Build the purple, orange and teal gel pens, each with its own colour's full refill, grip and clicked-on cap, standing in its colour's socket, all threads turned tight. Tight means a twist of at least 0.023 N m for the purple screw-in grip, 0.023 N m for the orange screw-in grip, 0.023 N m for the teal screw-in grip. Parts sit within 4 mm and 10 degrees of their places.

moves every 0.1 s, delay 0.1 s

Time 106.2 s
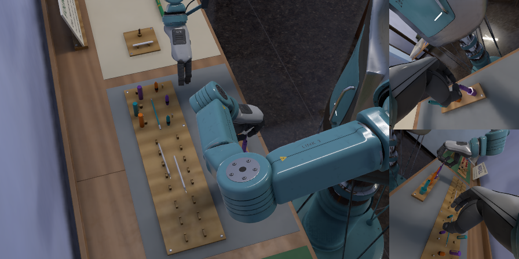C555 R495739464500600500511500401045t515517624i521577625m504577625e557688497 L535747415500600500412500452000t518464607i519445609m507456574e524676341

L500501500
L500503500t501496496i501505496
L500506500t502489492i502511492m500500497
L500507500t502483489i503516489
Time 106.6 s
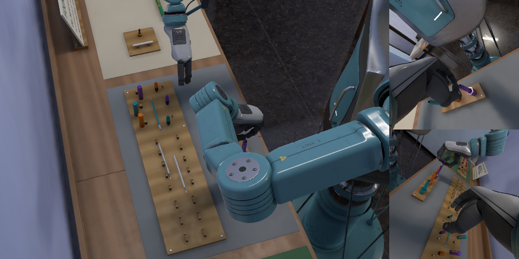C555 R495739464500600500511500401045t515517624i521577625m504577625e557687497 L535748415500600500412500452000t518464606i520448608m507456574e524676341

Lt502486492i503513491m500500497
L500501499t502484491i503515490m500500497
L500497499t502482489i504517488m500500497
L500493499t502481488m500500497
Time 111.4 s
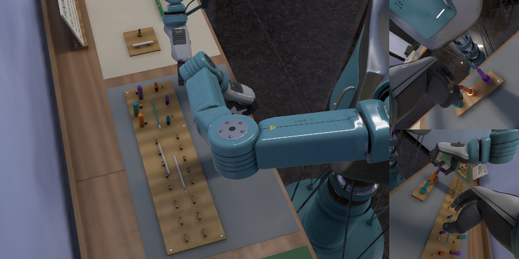C555 R495739464500600500511500401045t515517624i521577625m504577625e557688497 L531747431500600500403500476006t518468606i518438608m506457574e520678363

Li501505500
Li501505500
Li501505500
L500503500t500499500i500505500
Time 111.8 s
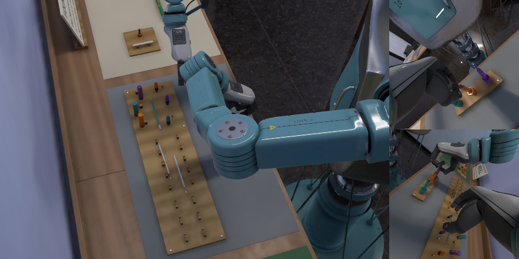C555 R495739464500600500511500401045t515517624i521577625m504577625e557688497 L530747431499600500403499476000t518464606i519444608m506457574e520678363

L500505500t500498500i500505499
L501507500t500500501
L500505500t501496497i501505496m500500499
L500499500t501492494i502508494m500500497
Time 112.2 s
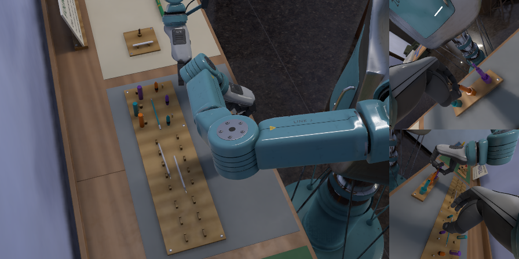C555 R495739464500600500511500401045t515517624i521577625m504577625e557688497 L530749430500600500403500476000t518463607i519448608m506457574e520679363

L500493500t502487491i503511492
L500490500t501488493i502509494m500500497
L500491500t501487494i502510494m500500497
L500494500i502511494m500500497
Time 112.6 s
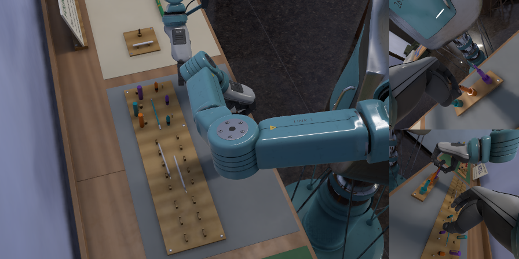C555 R495739464500600500511500401045t515517624i521577625m504577625e557688497 L530746430499600500403499476000t519461605i520451605m506457571e520678363

Lt501487493m500500497
Lt501486492i503512492m500500497
Lt501485491i503512491m500500497
L500501501t501484491i503513491m500500497
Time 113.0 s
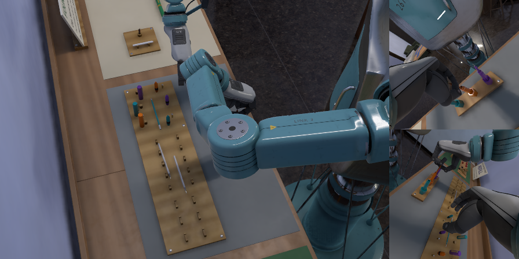C555 R495739464500600500511500401045t515517624i521577625m504577625e557688497 L530745430499600500403499476000t519461606i520451607m506456568e520677362

L500505501i503513490m500500497
L500509500t501484490i503514490m500500497
L500507500t501483489m500499497
Li503515489
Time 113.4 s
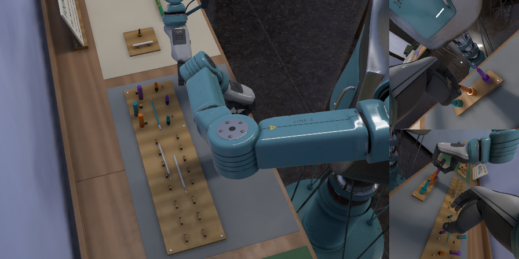C555 R495739464500600500511500401045t515517624i521577625m504577625e557688497 L530748430499600500403500476000t519460606i520451607m506456564e520678363

Lt501484490i503513490
Lt501486491i502511492
Lt501488493i502509493
Lt500492495i501504496m500500502
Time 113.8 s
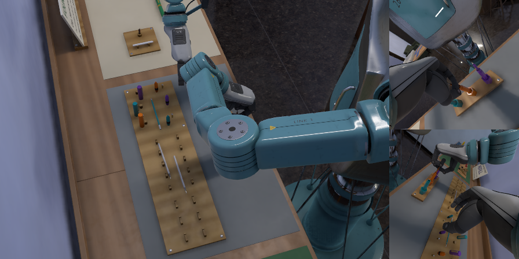C555 R495739464500600500511500401045t515517624i521577625m504577625e557688497 L530748431499600500403500476000t519460606i520451607m506455563e520679363

Lt499501499i499494499m500501506
Lt499508500i498488501m500503508
Lt499509501i498488501m500501508
Lm500500506
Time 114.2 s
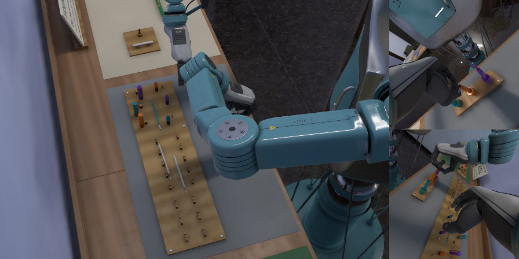C555 R495739464500600500511500401045t515517624i521577625m504577625e557688497 L530748431499600500403500476000t518463605i519443607m506457569e520679363

hold
Lm500500502
hold
Lm500500501
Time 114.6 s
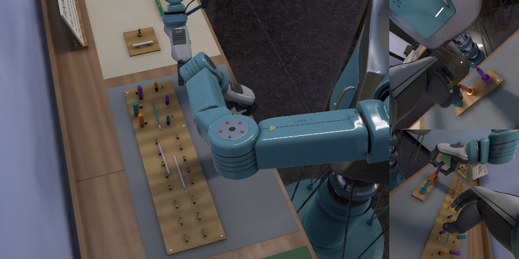C555 R495739464500600500511500401045t515517624i521577625m504577625e557688497 L530748431499600500403500476007t517468607i518437608m506457574e520679363

L500499500
L500491500
L500483500
L500479500
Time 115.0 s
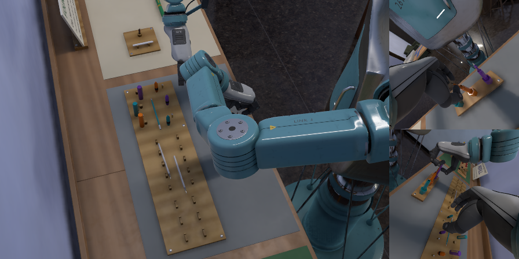C555 R495739464500600500511500401045t515517624i521577625m504577625e557688497 L530745431499600500403500476007t517469607i518437608m506457574e520678363

L500481500
L500492500500500499500
L500504500
L500512500
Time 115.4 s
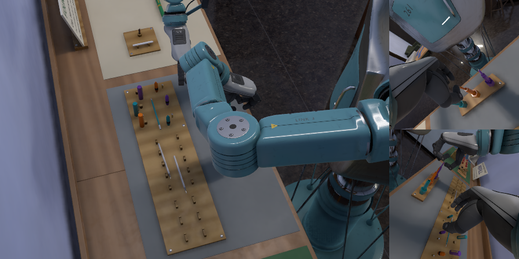C555 R495739464500600500510500401045t515517624i521577625m504577625e557687497 L530740431500600500403500476007t517469607i518437608m506457574e520674362

L500515500
L501515500
L500512500
L500507500
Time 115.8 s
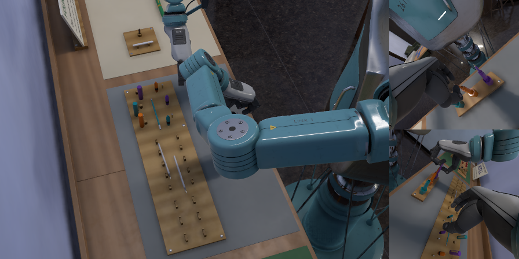C555 R495739464500600500511500401045t515517624i521577625m504577625e557688497 L531746431500600500403500476007t517469607i518437608m506457574e520678362

L500503500
hold
hold
hold
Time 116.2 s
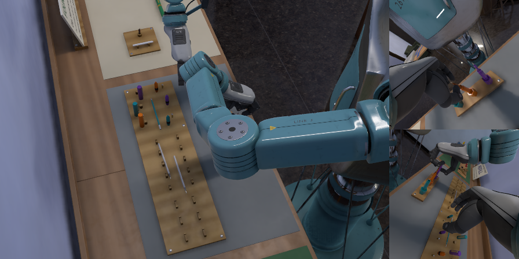C555 R495739464500600500511500401045t515517624i521577625m504577625e557688497 L530747431500600500403500476007t517469607i518437608m506457574e520679363

hold
hold
hold
hold
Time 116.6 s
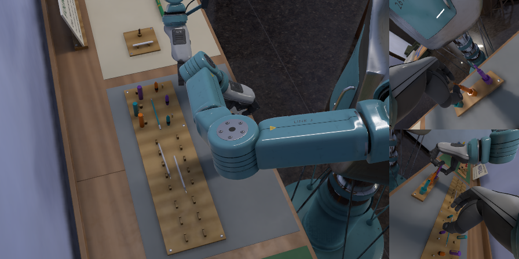C555 R495739464500600500511500401045t515517624i521577625m504577625e557688497 L530747431500600500403500476007t517469607i518437608m506457574e520679363

Lt500498500i500502500
L500500500499500500500t500495500i500505500
hold
Li500505500
Li500505500
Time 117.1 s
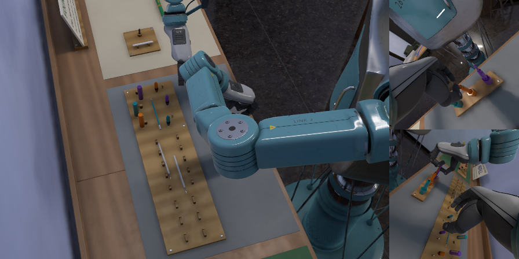C555 R495739464500600500511500401045t515517624i521577625m504577625e557688497 L530747431500600499403500476002t517465607i518440608m506457574e520678363

Li500505500
L500504500t500499500i500505500
L500507500t500498500i500505500
L500509500t500497500
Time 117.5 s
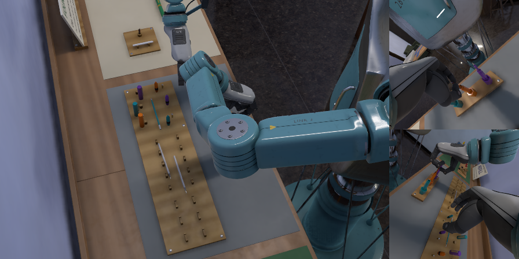C555 R495739464500600500511500401045t515517624i521577625m504577625e557687497 L530748431500600499403500476000t517463607i519445608m506457574e520679363

L500507500t500500499i500501499
L500500500t501494496i501506496m500500499
L501493500t502487491i503512491m500500497
L500488500t503480486i504518486
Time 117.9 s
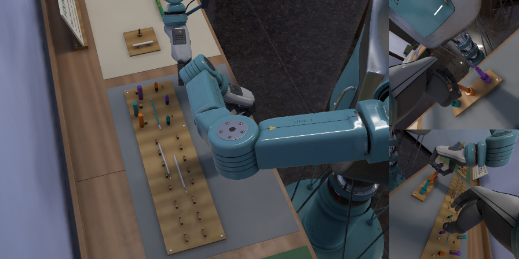C555 R495739464500600500511500401045t515517624i521577625m504577625e557688497 L530750430500600499403500476000t518463606i519448608m506456574e521680364

L500488500t502481487i504515488m500500497e498490498
L500493500t502480488i504516488m500500497
Lm500500497
L500499501t502480487i504517487m500500497
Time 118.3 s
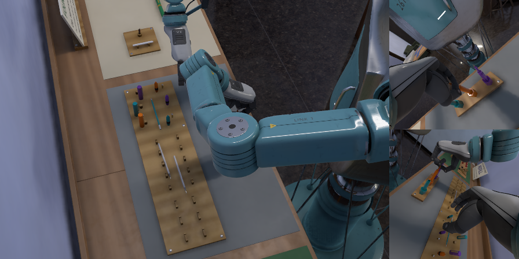C555 R495739464500600500511500401045t515517624i521577625m504577625e557688497 L531746430500600499403500476000t519460605i520451606m506455571e520677363

Lt502479486m500500497
Li504517486m500500497
L500500500i504518485m500500497
Lm500500497
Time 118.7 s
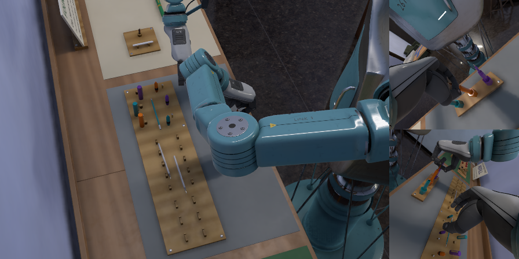C555 R495739464500600500511500401045t515517624i521577625m504577625e557688497 L531745430500600499403500476000t519460606i520451607m506455568e520677363

L500502500m500500497
L500505500m500500497
L500507501t502479485
L500507500m500501498
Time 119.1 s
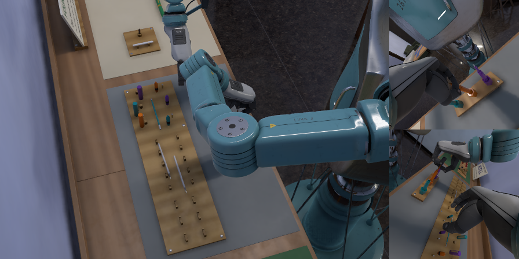C555 R495739464500600500510500401045t515517624i521577625m504577625e557688497 L531746430500600499403500476000t519460607i520451608m506454565e520677363

L500506500t502480487i504517486
Lt501484490i503514489m500500498
Lt500488493i502510492m500500498
Lt500489494i502509494m500500499
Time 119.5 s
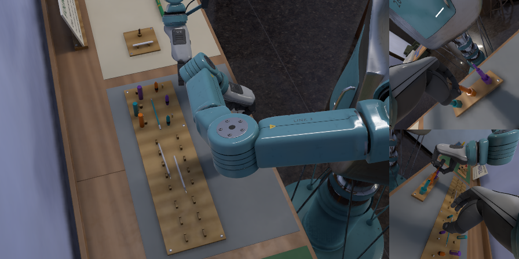C555 R495739464500600500511500401045t515517624i521577625m504577625e557688497 L531748430500600499403500476000t519460607i520451608m506455563e520678364

hold
Lt500492495i501506495m500500501
Lt498503500i499493499m500500502
Lt498518500i498481500m500503508
Lt497522501i497477501m500501508
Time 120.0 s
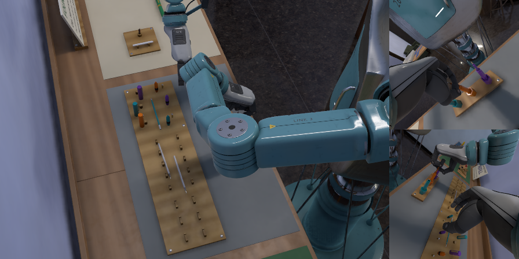C555 R495739464500600500511500401045t515517624i521577625m504577625e557688497 L531748430500600499403500476000t518460606i520448606m506455563e520678364

Lt498521500i497479501
Lt499511500i498488500m500499506
Lm500500505
Lt500501500
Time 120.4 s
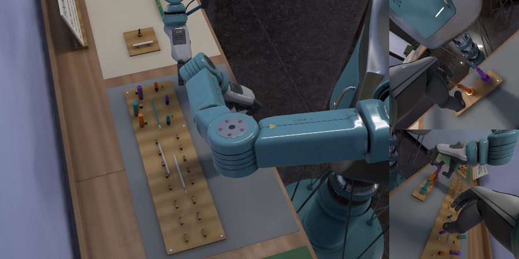C555 R495739464500600500511500401045t515517624i521577625m504577625e557688497 L531748431500600499403500476028t516483607i517424608m506456572e520678364

hold
hold
hold
hold
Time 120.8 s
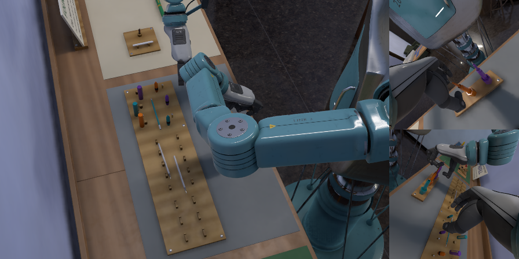C555 R495739464500600500511500401045t515517624i521577625m504577625e557688497 L531748431500600499403500476029t516483607i516423608m506456575e520678364

hold
hold
L500494500
L500483500
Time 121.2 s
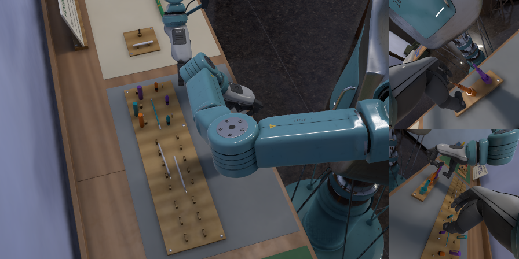C555 R495739464500600500511500401045t515517624i521577625m504577625e557688497 L531748431500600499403500476029t516483607i516423608m506456575e520678364

L499475499500497500500
L496472498500492500500
L491475496500482500500
L485479494500471500500
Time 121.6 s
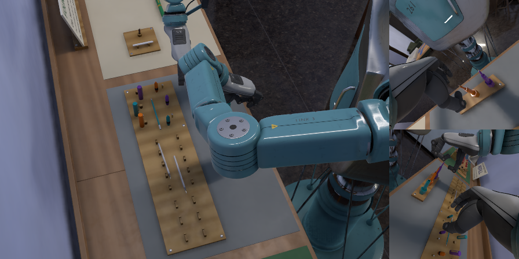C555 R495739464500600500511500401045t515517624i521577625m504577625e557688497 L529738430500600499405500468029t516483607i516423608m506456575e520674361

L482481493501464500500
L481482492501462500500
L482483492500462500500
L483484493500464500500
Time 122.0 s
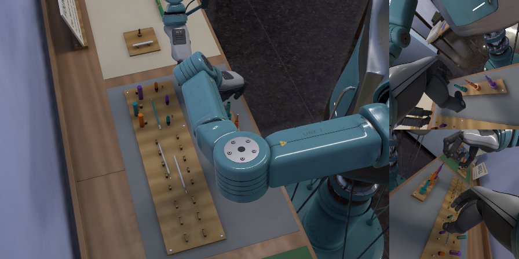C555 R495739464500600500511500401045t515517624i521577625m504577625e557688497 L522730427500600500434500425029t516483607i516423608m506456575e521668346

L485486494500469500500
L488489495501476500500
L493493497501485500500
L497497499500494500500
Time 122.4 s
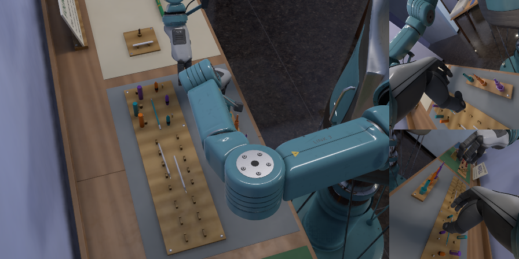C555 R495739464500600500511500401045t515517624i521577625m504577625e557688497 L516724425500600500470500405029t516483607i516423608m506456575e525662336

hold
hold
R508497508500505500500
R517493517500510500500
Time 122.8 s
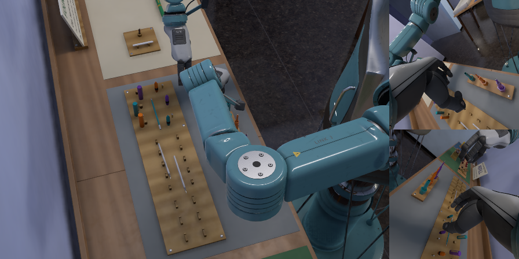C555 R495739464500600500510500400045t515517624i521577625m504577625e557688497 L516724424500600500473500404029t516483607i516423608m506456575e525661335

R527490527500516500500e534522556
R533488531499519500500
R538486533499521500500
R538485534499521500500
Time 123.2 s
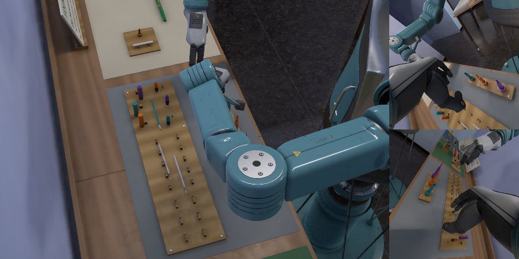C555 R507735475500600500485500401045t515517624i521577625m504577625e571696519 L516724425500600500472500404029t516483607i516423608m506456575e525661335

R538485534499522499500
R538486534500522499500
R538486534500521499500
R536486533499520500500
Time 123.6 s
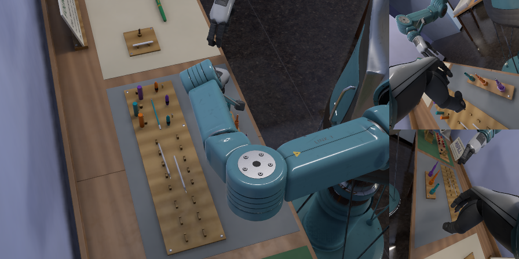C555 R523729490500600500454500411045t515517624i521577625m504577625e592699538 L516724424500600500472500404029t516483607i516423608m506456575e525661335

R529489527499517500500
R521492519500513499500
R512496510500507499500
R504498504
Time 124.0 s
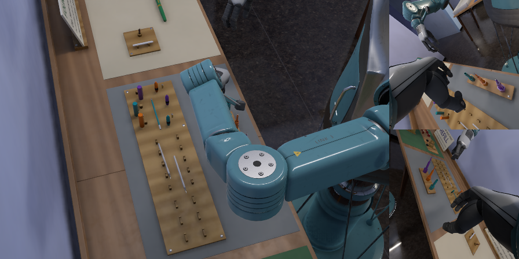C555 R534724500500600500435500424045t515517624i521577625m504577625e610694548 L516724424500600500472500404029t516483607i516423608m506456575e525661335

hold
hold
hold
B500499503
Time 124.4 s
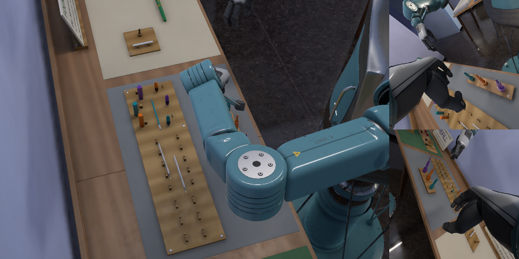C555 R535724501500600500435500424045t515517624i521577625m504577625e612694549 L516724424500600500472500404029t516483607i516423608m506456575e525661335

B499497510
B497494519
B496491528
R501500500 B496489535
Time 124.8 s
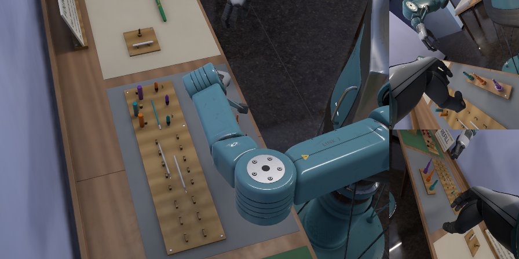C555 R533724499500600500438500422045t515517624i521577625m504577625e608694549 L517724421500600500476500403029t516483607i516423608m506456575e529661333

B496486542
B495484549
B494482556
B493481562
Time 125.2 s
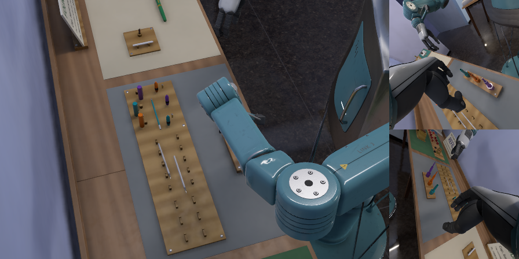C555 R526724491500600500450500414045t515517624i521577625m504577625e595694552 L521724412500600500490500400029t516483607i516423608m506456575e544661327

B492479567
B492477571
B492476574
B492475577
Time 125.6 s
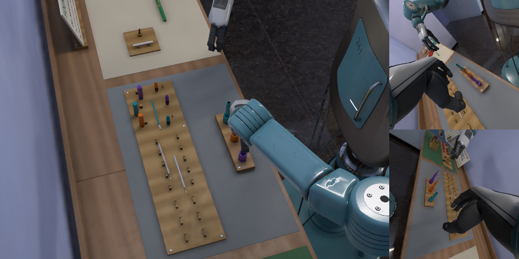C555 R519724477500600500469500405045t515517624i521577625m504577625e574694551 L531724399499600500512500401029t516483607i516423608m506456575e571661321

B492475579
B492474580
B492474580
B492475578
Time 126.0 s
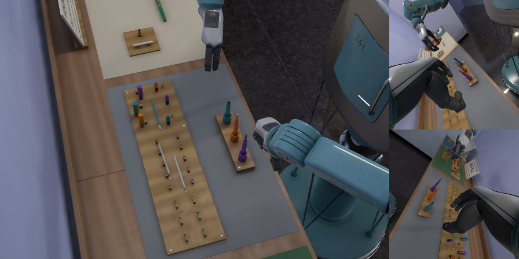C555 R514724460500600500494500400045t515517624i521577625m504577625e550694545 L545724387499600500536500407029t516483607i516423608m506456575e602661321

B492476576
B492476574
B493477571
B493479566
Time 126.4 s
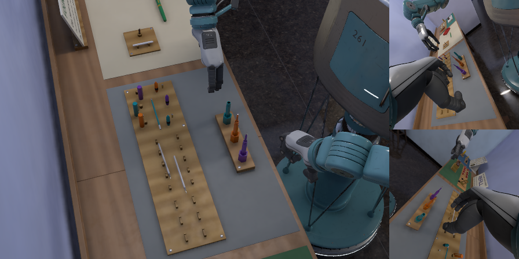C555 R514724443500600500517500402045t515517624i521577625m504577625e528694534 L561724379499600500557500418029t516483607i516423608m506456575e633661329

B493481561
B494483555
B495484549
B495486542
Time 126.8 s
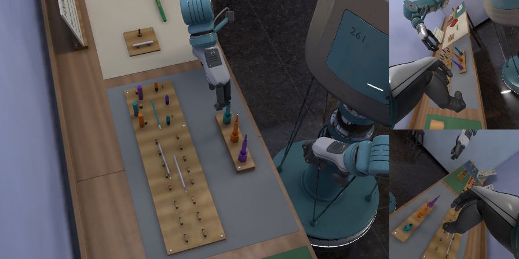C555 R516724430500600500535500406045t515517624i521577625m504577625e512694521 L574724376499600500571500430029t516483607i516423608m506456575e655661340

B496489534
B497492526
B498495518
B499497510
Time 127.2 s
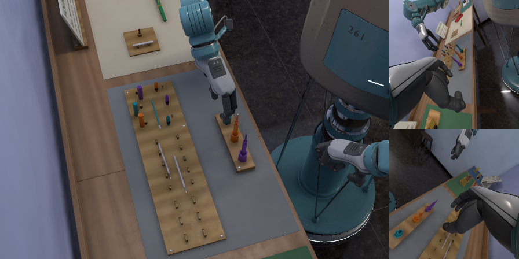C555 R518724423500600500544500410045t515517624i521577625m504577625e505694513 L581724375500600500578500437029t516483607i516423608m506456575e666661349

hold
hold
hold
R500498500
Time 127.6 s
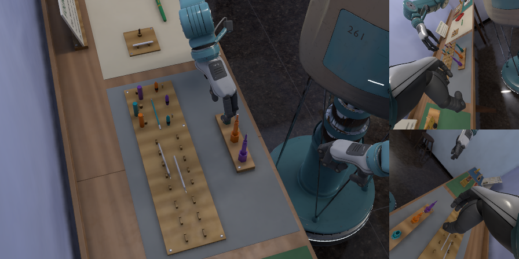C555 R518724422500600500545500411045t515517624i521577625m504577625e504694511 L582724375500600500578500438029t516483607i516423608m506456575e668661350

R500496500e501497500 L500501500e500498501
R500493500e502495500 Le499496501
R500490500e502492500 Le499495502
R500488500e502490500 Le499494502
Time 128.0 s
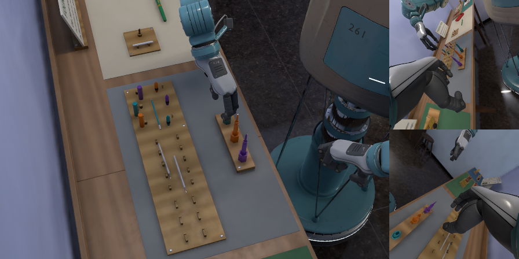C555 R518722422500600500545500411045t515517624i521577625m504577625e504693511 L582724375500600500578500438029t516483607i516423608m506456575e668660350

R500485500e502487500 Le498493502
R500484500e503485500 L500501500e498492503
R500482500e503483500 Le497491503
R500480500e503482500 Le497490503
